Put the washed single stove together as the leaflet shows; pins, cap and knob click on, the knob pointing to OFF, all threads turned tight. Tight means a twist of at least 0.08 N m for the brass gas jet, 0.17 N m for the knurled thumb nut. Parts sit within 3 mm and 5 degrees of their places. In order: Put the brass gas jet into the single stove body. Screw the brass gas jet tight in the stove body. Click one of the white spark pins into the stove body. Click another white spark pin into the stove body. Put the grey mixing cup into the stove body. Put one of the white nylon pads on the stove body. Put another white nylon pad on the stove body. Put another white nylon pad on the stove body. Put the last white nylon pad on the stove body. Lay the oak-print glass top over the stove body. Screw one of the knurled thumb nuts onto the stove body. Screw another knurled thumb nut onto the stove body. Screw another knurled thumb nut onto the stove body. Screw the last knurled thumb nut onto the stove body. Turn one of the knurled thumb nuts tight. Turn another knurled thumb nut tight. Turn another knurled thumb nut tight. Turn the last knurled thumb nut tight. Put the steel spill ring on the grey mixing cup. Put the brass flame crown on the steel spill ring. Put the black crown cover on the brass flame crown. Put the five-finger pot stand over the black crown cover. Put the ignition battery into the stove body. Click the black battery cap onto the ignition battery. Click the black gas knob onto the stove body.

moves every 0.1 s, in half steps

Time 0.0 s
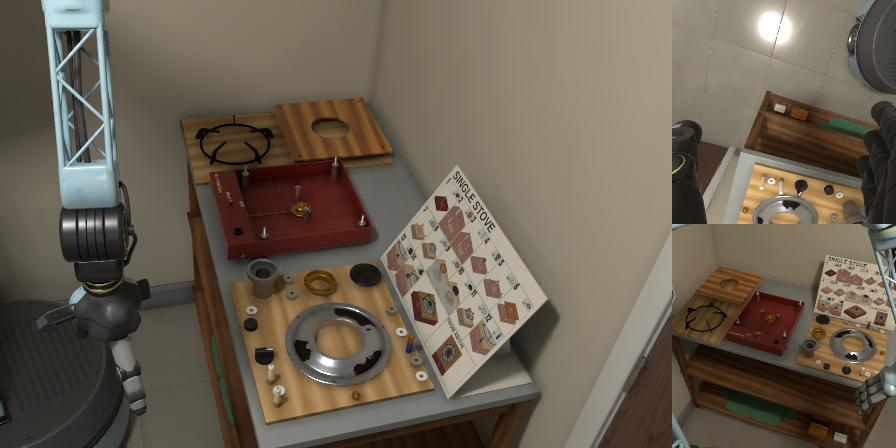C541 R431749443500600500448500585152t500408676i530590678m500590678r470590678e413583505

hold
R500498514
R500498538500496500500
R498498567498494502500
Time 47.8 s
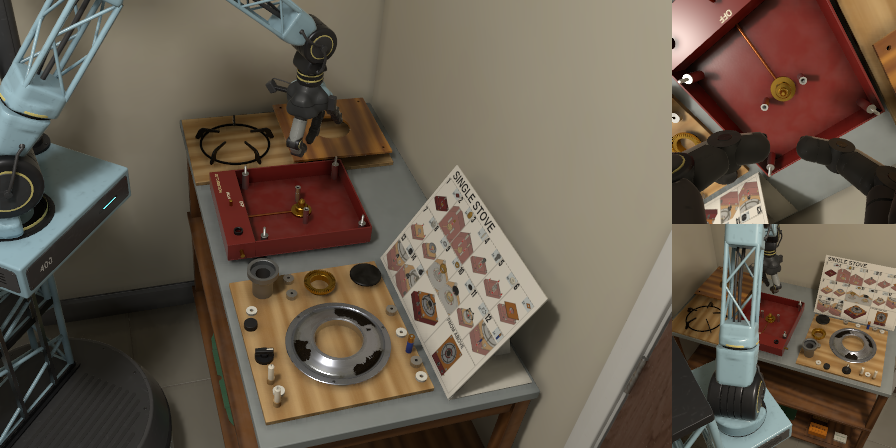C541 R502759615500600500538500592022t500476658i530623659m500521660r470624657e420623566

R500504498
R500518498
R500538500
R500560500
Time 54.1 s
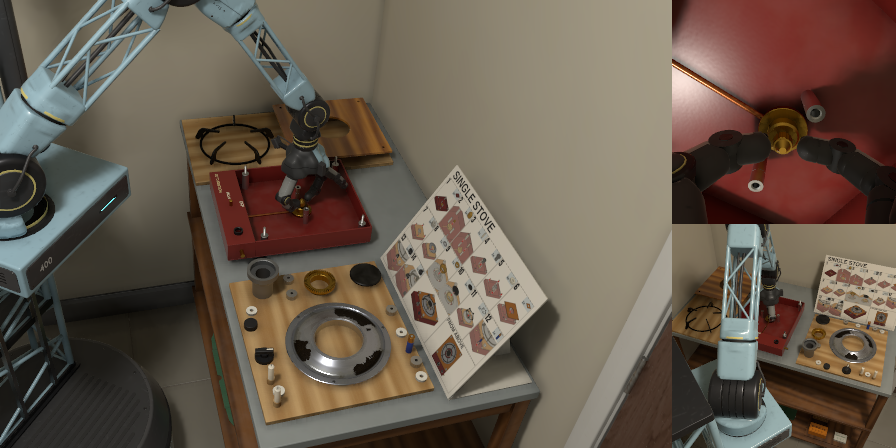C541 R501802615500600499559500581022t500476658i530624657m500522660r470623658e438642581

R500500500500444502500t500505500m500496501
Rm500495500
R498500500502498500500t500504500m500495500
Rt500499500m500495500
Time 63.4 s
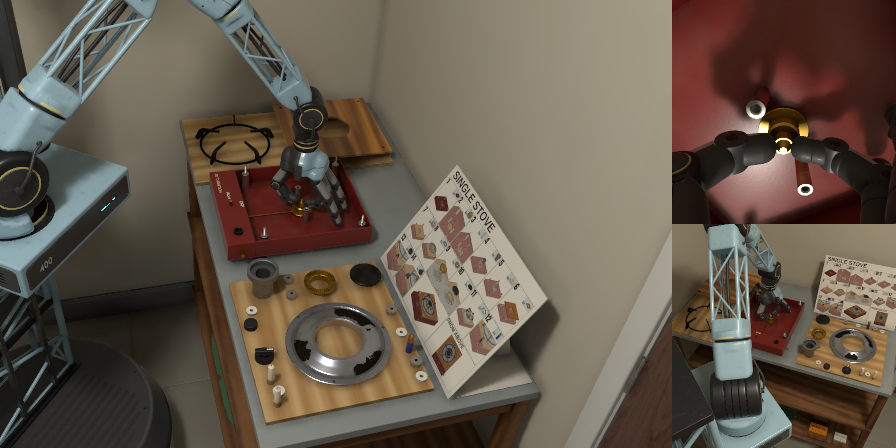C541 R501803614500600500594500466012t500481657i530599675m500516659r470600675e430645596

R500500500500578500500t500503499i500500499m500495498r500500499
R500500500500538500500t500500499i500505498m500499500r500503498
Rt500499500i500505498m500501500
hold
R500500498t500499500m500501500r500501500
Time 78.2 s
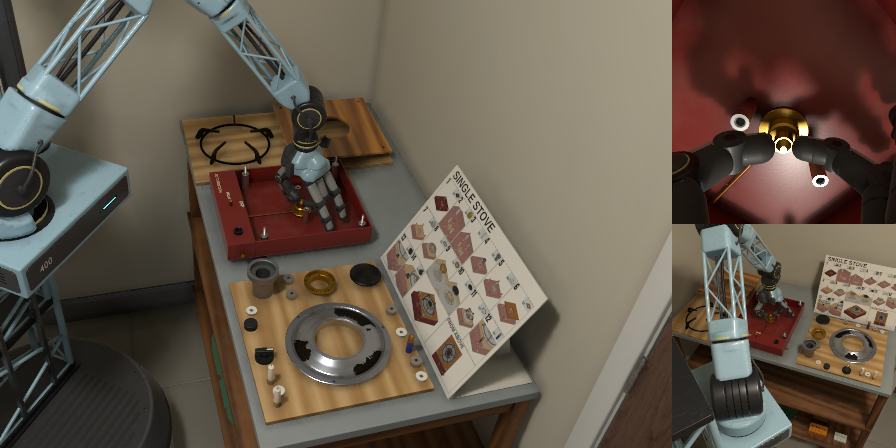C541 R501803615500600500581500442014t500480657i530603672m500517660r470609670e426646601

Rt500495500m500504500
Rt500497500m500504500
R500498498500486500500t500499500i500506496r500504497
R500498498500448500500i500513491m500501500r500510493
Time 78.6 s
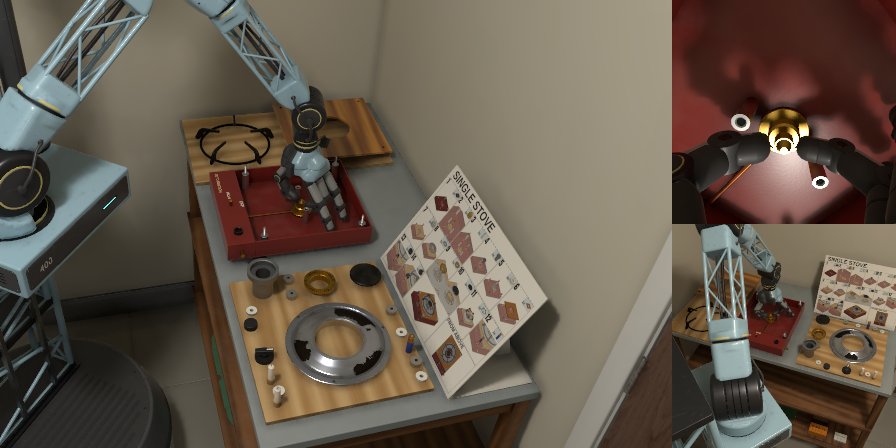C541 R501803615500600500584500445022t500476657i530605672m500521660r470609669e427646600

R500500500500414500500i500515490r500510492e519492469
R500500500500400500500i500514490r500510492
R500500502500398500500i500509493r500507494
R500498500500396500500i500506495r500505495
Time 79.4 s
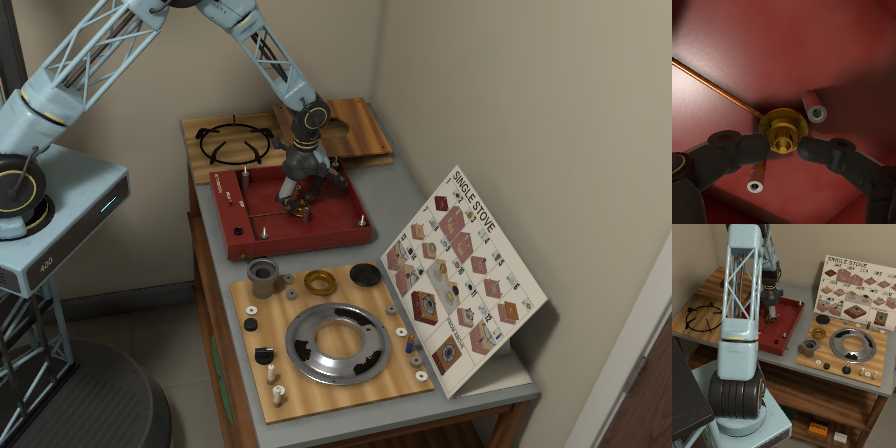C541 R502803615500600500558500581023t500476657i530622659m500522660r470623658e438643581

R500500500500448500500t500505500m500495500r500501499
R500500498500486500500
Rm500495500
Rt500498500m500495500
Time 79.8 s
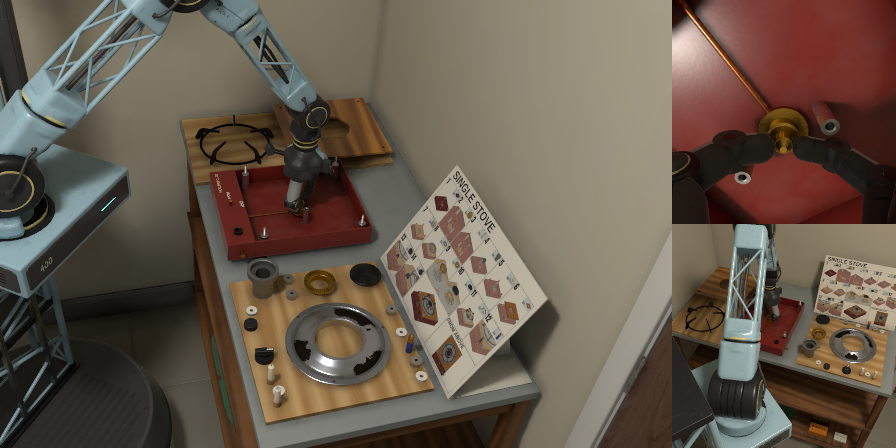C541 R501803615500600499538500593014t500480658i530621660m500517660r470624657e440643578

R500500500t500500499i500502498m500497498r500499501
Rt500503498i500499501m500493496r500495505
Rt500506497i500495504m500490494r500493506
R500500498500512500500i500493506r500492506e494500511
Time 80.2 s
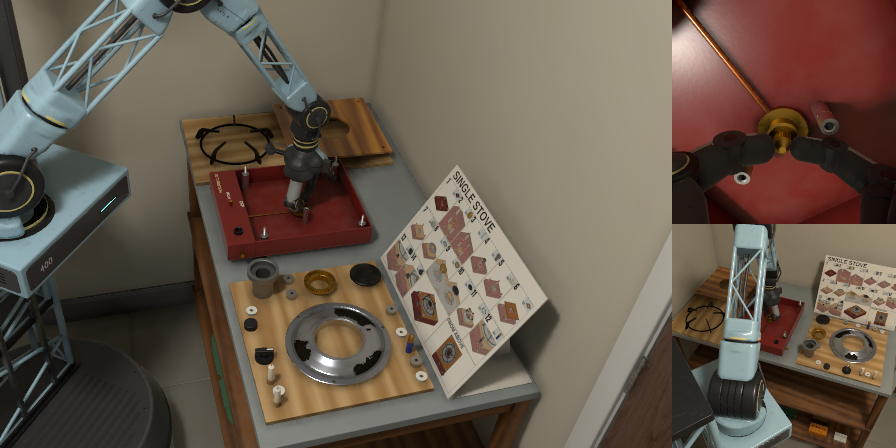C541 R502803615500600499539501592012t500480657i530618663m500515659r470619662e440643578

R500500498500552500500t500506498i500492506m500490495r500492506
R500498498500590500500i500492506r500492506
R500500498500604500500t500506498i500493505r500492505
R500500498500606500500m500489495r500492505
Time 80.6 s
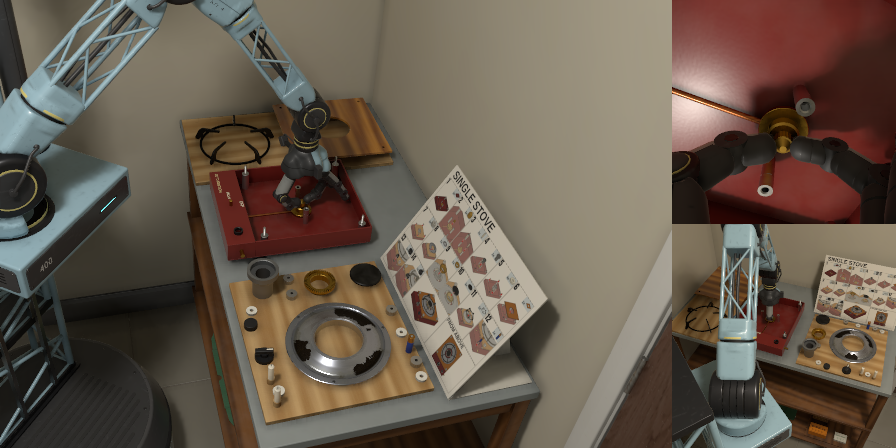C541 R502803615499600500587501549011t500481657i530609670m500516659r470609669e436643585

R498500500500606500500i500498501r500492505
R498500500500606498500r500492505e470508553
R500500500500606498500i500499501r500492505
R500500500500604500500i500496502r500494503
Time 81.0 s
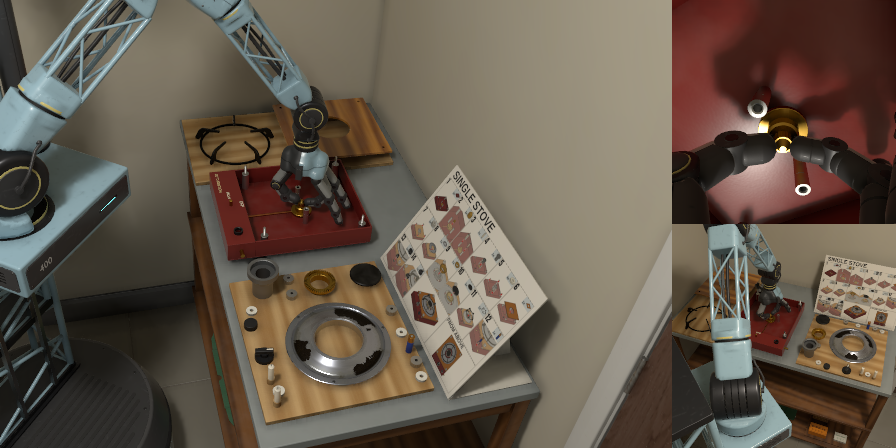C541 R502803614500600500595500470011t500481657i530608670m500515659r470600674e430645596

R500500498500584500500t500504498i500497502m500493497r500499500
R500500500500544500500t500501500i500501500m500499500r500503498
Rt500499500m500501500r500505498
hold
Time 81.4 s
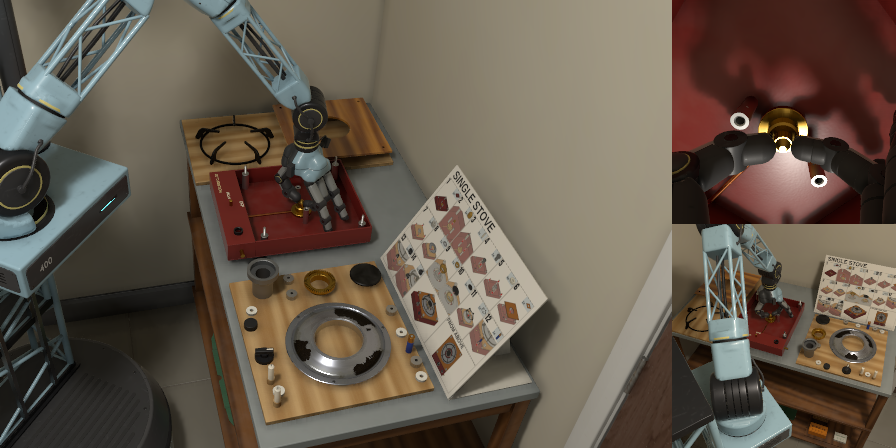C541 R502803614499600500582501443013t500480657i530607671m500517660r470603673e427646600

Rt500499500i500502499m500501500
Rt500498500m500501500
Rt500496500m500504500
Rt500495500i500499500
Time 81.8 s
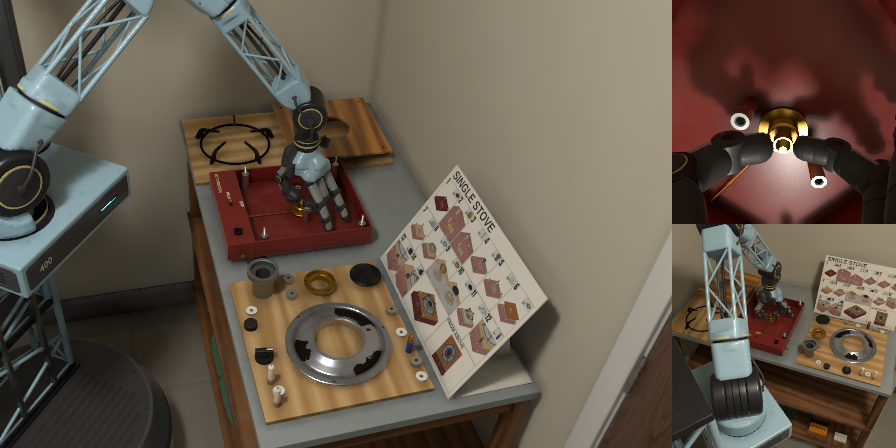C541 R502803615499600500583501444018t500478657i530609670m500519660r470603673e427646600

Rt500497500i500501499r500502498
Rt500499500i500509493r500510493
R498500498500484500500i500512491m500501500r500516489
R498500500500446500500t500500501i500512490r500515489e507494483
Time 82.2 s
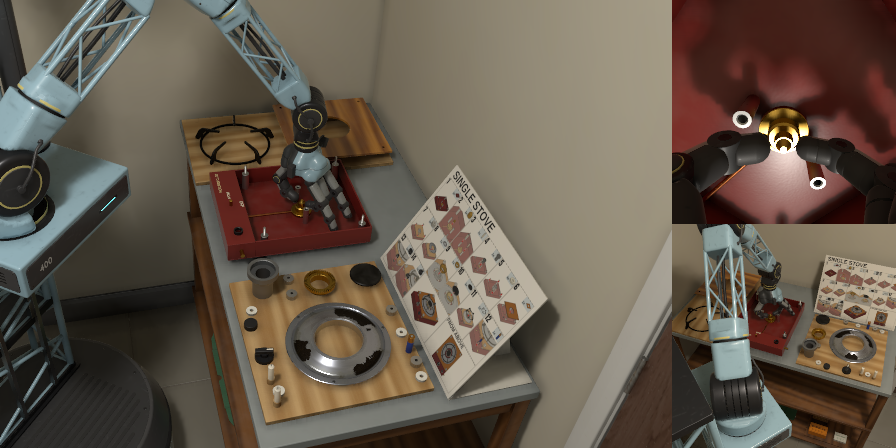C541 R501803614499600500588500453022t500476657i530617664m500521660r470615665e427646600

R500500500500412500500i500509493r500511491
R502500500500400500500i500506495r500507494
R500500498500398500500
R502498502500396500500i500502498
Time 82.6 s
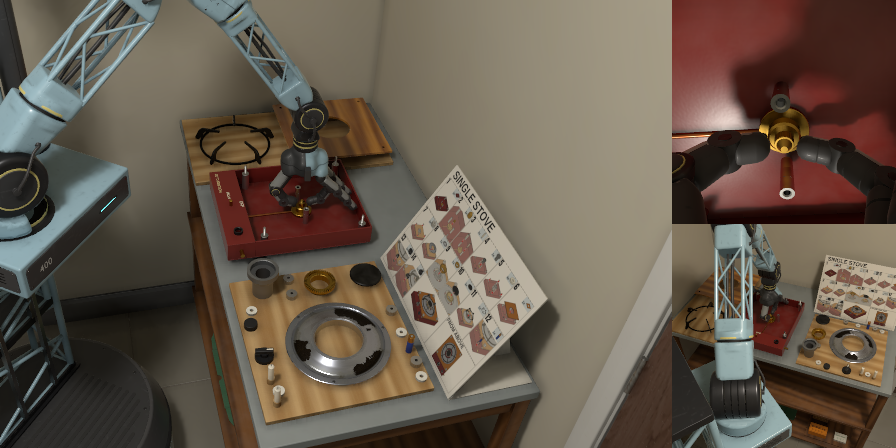C541 R501803615500600499597500526022t500476658i530620661m500521660r470624658e432644591

R500498502500394500500i500505495
R500498500500394500500i500505495r500503498
R502500500500394502500i500505496r500506495e527498455
R500500500500410502500t500503500m500497500r500503498
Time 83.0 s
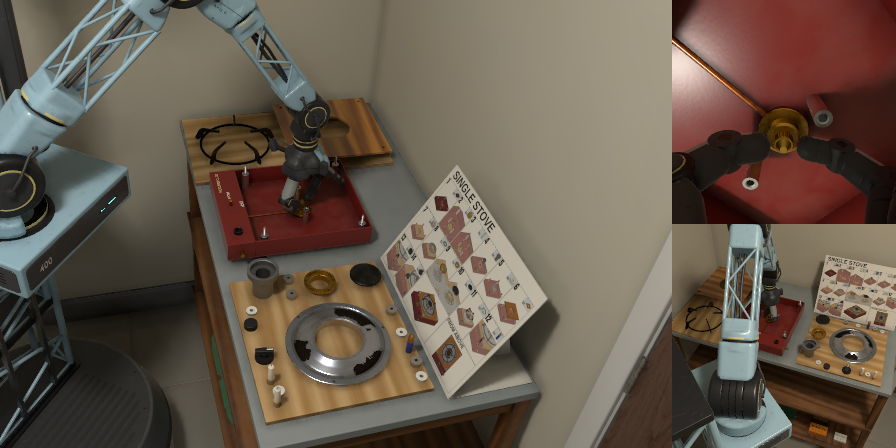C541 R501803615500600499549501587022t500476658i530622660m500521660r470625657e438643581

R500500500500452500500t500505500i500504496m500495500
Rt500505500
Rt500504500m500495500
Rt500499500m500495500
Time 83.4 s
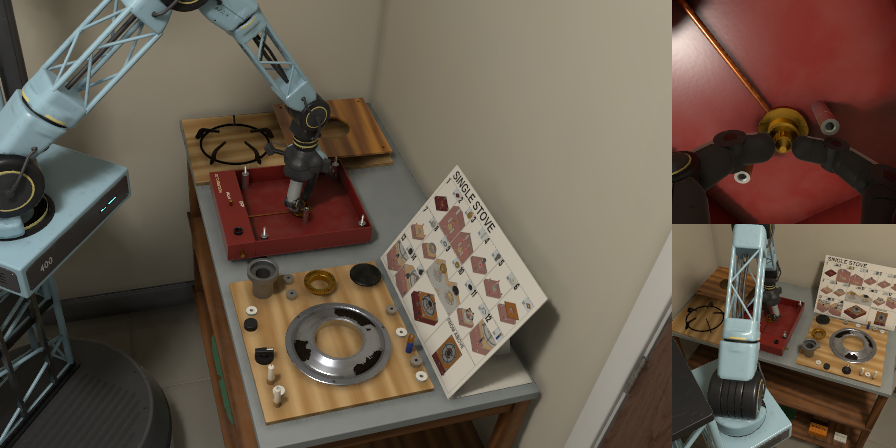C541 R501803615500600499537501593014t500480658i530624657m500517660r470625657e439643579

R500500498500500502500t500500499i500500501m500497499r500499501
Rt500503497i500495505m500493496r500494505
Rt500507496i500493506m500490493r500493506
R498500498500518500500t500506497i500491508m500490494r500492506
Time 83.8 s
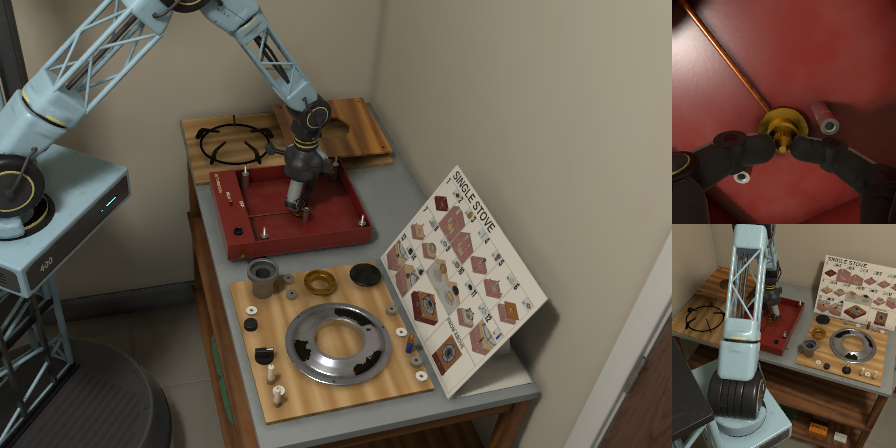C541 R502803615499600499539501592012t500481657i530619662m500515659r470620661e440643579

R498500498500558500500t500506498i500492506m500489495r500492506
R498500498500592498500i500492506r500492506
R498500498500606498500i500492506r500492505
R500500498500610500500i500492505r500492505
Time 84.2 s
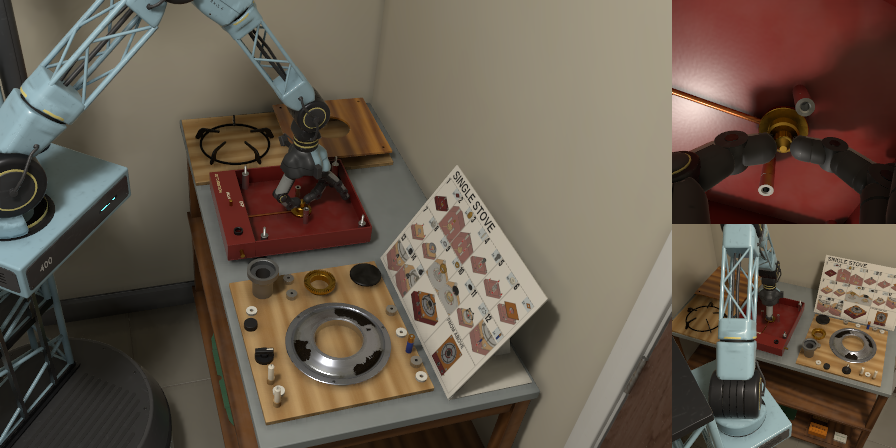C541 R502803615500600500588501548011t500481657i530610669m500516660r470610668e435643586

R500500498500610500500t500504498i500495503m500490495r500492505e470508553
R498500500500608498500t500502499i500500499m500494497r500493504
R498500500500606498500t500501500i500501499m500495498r500498502
R498502498500604500500i500501499r500503498
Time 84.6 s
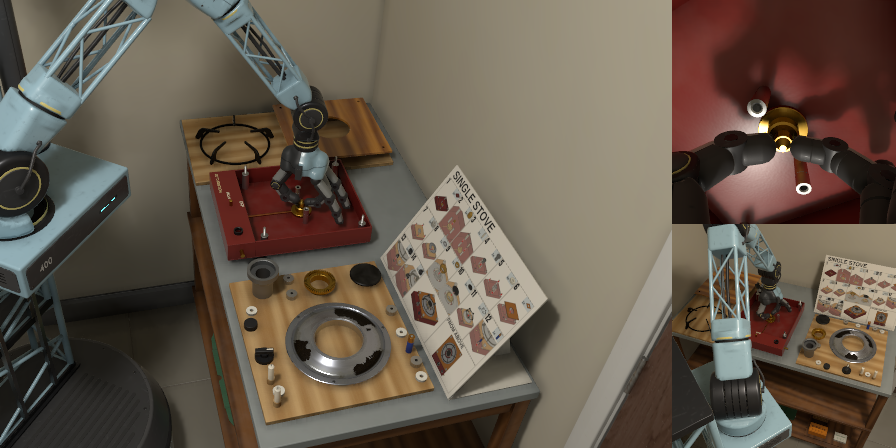C541 R502803614500600500595500468012t500481657i530607670m500516660r470604672e429645596

R498502500500582500500m500497499r500503499
R498502502500542500500t500501500i500499501m500500501r500499500
Rt500499500m500501500
hold
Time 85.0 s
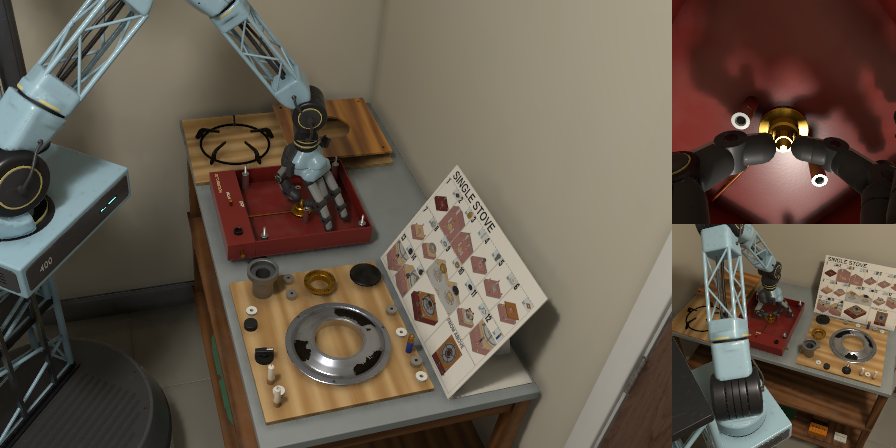C541 R501803615499600500582500443013t500481657i530607671m500517660r470604672e427646600

Rt500498500m500501500
R500502498t500498500m500501500
Rt500496500m500504501
Rt500497500m500504500
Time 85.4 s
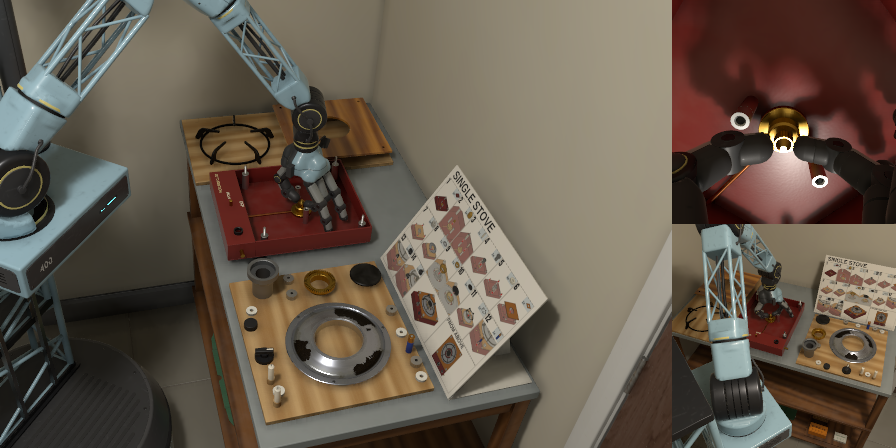C541 R501803614499600500582500443018t500478657i530606671m500519660r470603672e427646601

hold
Ri500508494r500510494
R500498500500480500500i500513491r500513492
R500500500500440500500i500514490r500514491
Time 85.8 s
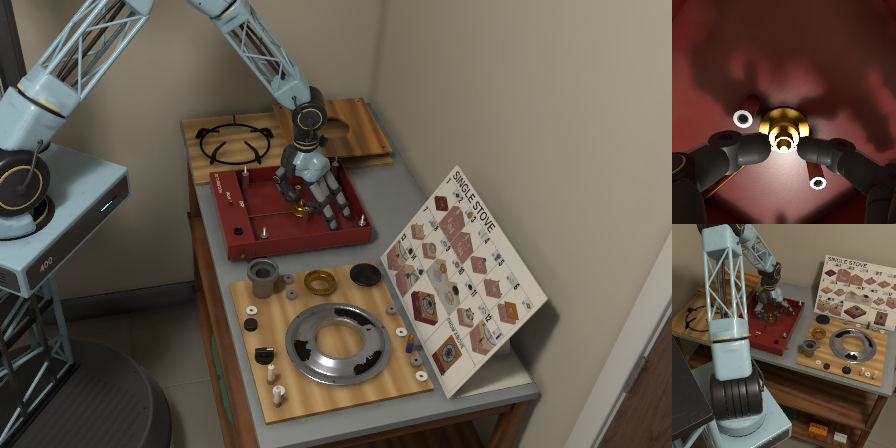C541 R501803614499600500589500454022t500477657i530616664m500521660r470614666e427646600

R500500500500410500500i500510492r500512491e519490467
R500500500500400500500t500500501i500505495r500508493
R498500500500398500500i500503497r500505495
R502498500500396500500i500504497
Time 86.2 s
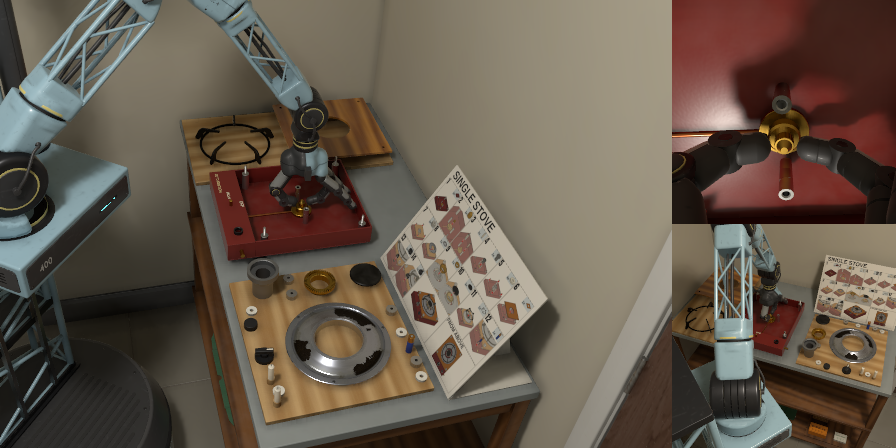C541 R501803615500600499596500528022t500476658i530619662m500521660r470623658e432644591

R500498500500394502500i500505495
R500498502500394502500i500505496r500503498
R502500500500394500500
R500500500500414500500t500503500m500497501e519498465
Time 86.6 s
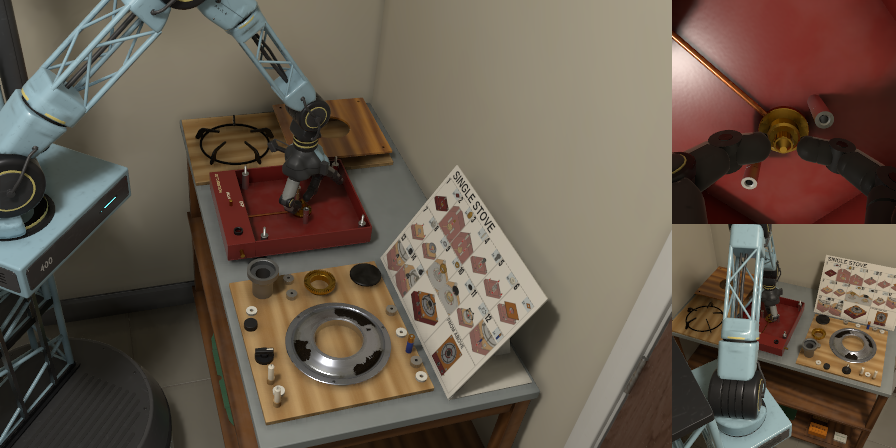C541 R501803615500600499547501588022t500476658i530625657m500521660r470625657e438643581

R498500500502458502500t500505500m500496501
R500500500500490502500m500495500
R500500498500500500500t500504500m500495500
Rt500499500m500498500
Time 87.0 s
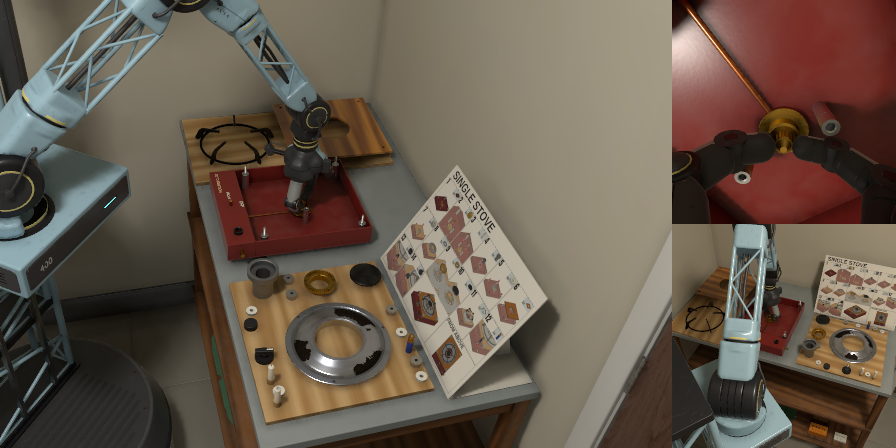C541 R501803615500600499537501593014t500480658i530625657m500517661r470625657e440643578

Rt500501499i500498501m500496498r500498501
Rt500503497i500494505m500492495r500494505
Rt500506496i500493506m500488493r500493506
R500500498500522500500i500492506m500489494r500492506
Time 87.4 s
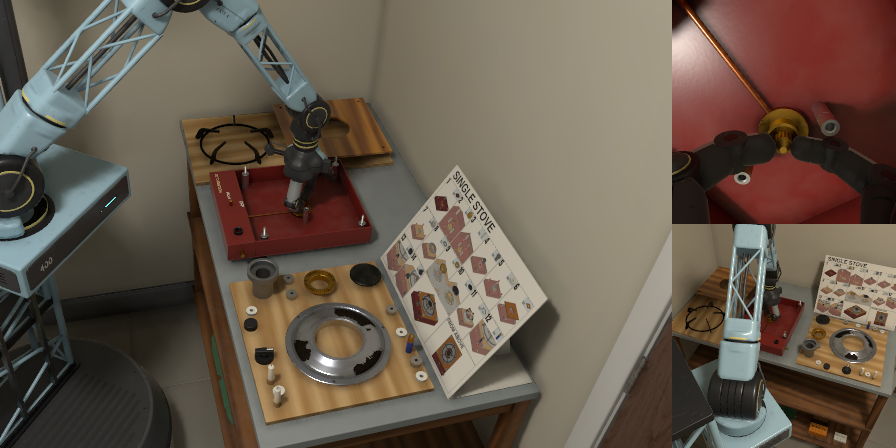C541 R501803615500600500539501592011t500481657i530619662m500516659r470619662e440643578

R500500498500564500500t500506497i500492506m500489495r500492506
R500500498500596500500i500492506r500492506
R500500498500606500500i500492505r500492505e472504551
R500500498500608500500i500492505r500492505
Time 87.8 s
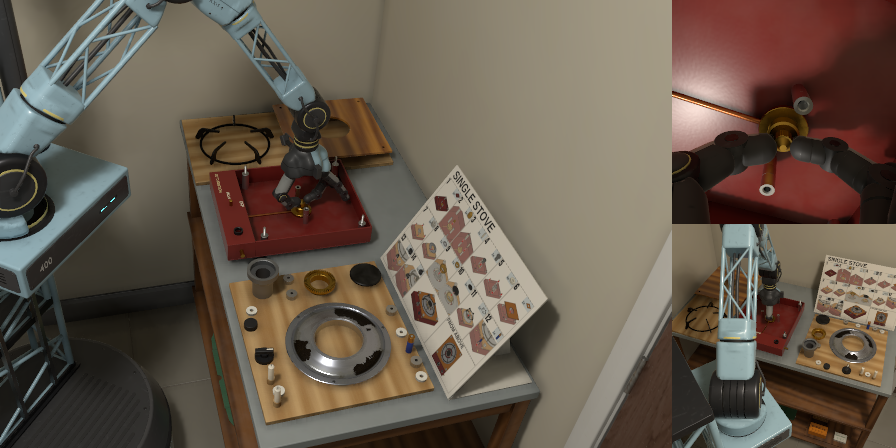C541 R502803615499600500589501545011t500481657i530609669m500516659r470609669e435643586

R498502500500608500500i500492505r500492505
R498504500500608500500t500505498i500492505m500490496r500492505
R498504498498606500500i500492504r500492504
R498506498498604498500
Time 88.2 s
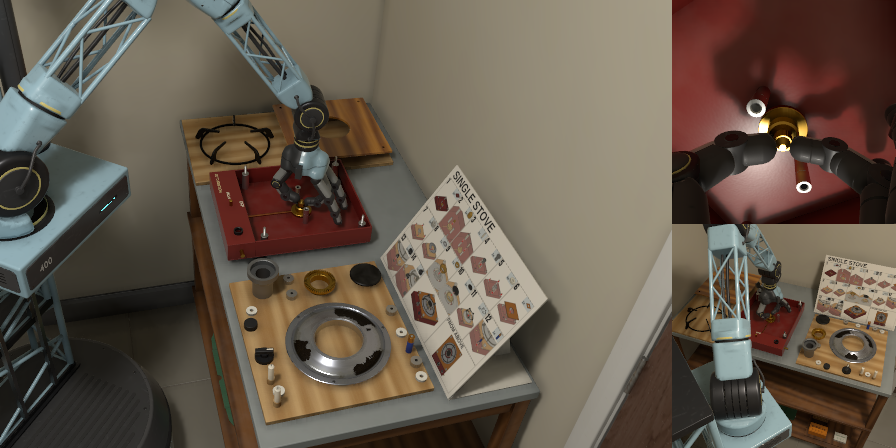C541 R502802614499600500594501467011t500481657i530599674m500515659r470599674e429645596

R498506498500580498500t500503499i500499500m500495498r500499500
R498506498500540500500t500500499i500505498m500500501r500505498
Rt500499500m500501500r500505498
R498504500500502500500
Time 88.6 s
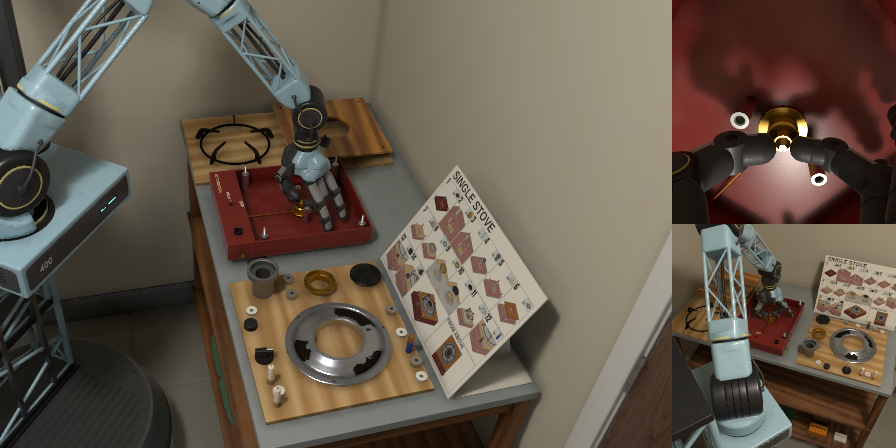C541 R502802614500600500582500442012t500481657i530603673m500516658r470603673e427646601

R498504500t500498500m500502500
Rm500502501
Rt500496500m500504501
Rm500504501
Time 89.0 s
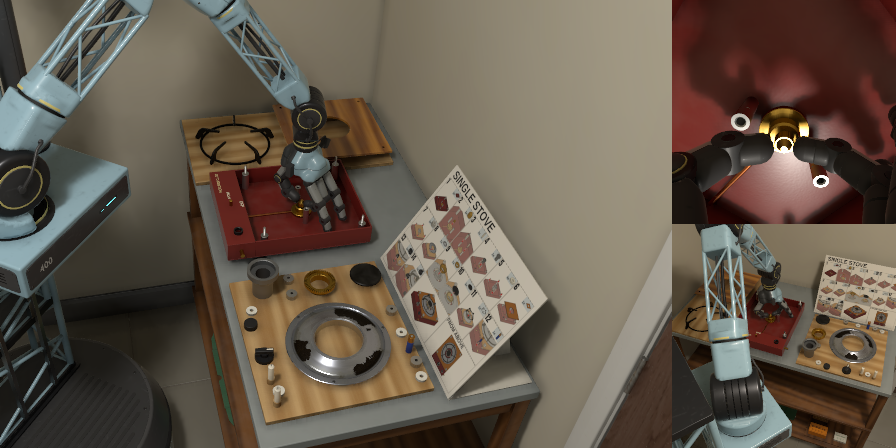C541 R501803615500600500582500442017t500478657i530603673m500519659r470603673e427646601

R500500500500480500500m500504501e502500498
R502500500500438500500i500506496m500502501r500506496
R502500500500408500500t500499501i500513491r500514491
R502500500500398500500i500514490r500515489
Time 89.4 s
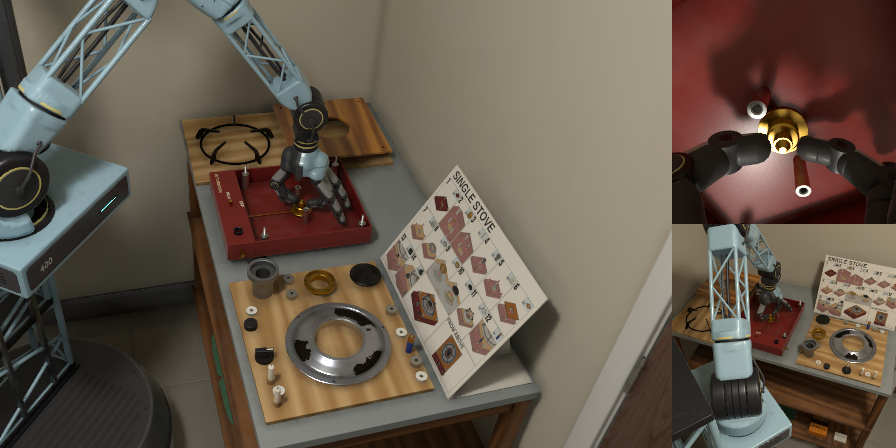C541 R502803615500600499599500489022t500476657i530611667m500521660r470612667e429645596

R500500500500398500500i500514490r500514490
R500500500500398500500i500510492r500509493
R498500500500396502500r500506495e525494456
R500498500500394502500i500502498r500502498
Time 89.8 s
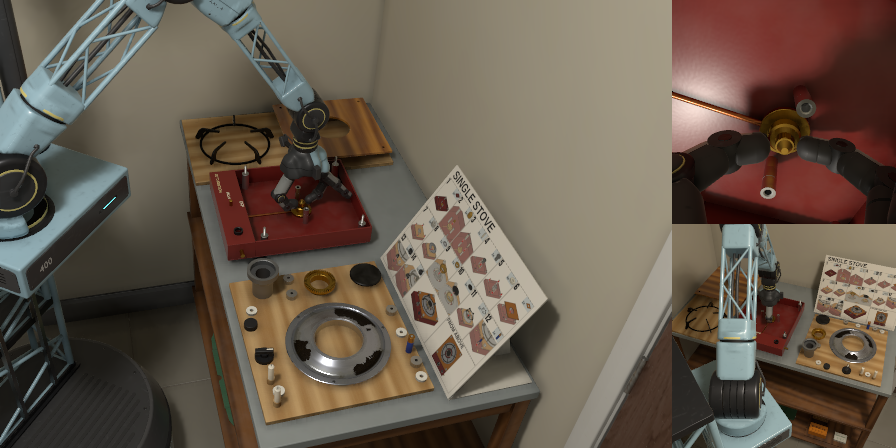C541 R501803615500600499578501563022t500476658i530621661m500521660r470621661e435644586

R502498502500392500500i500505496r500502498
R500500500500414500500t500503500i500504496m500497500r500504496
R498500500500458502500t500505500m500495500
R500500500500490502500m500495500
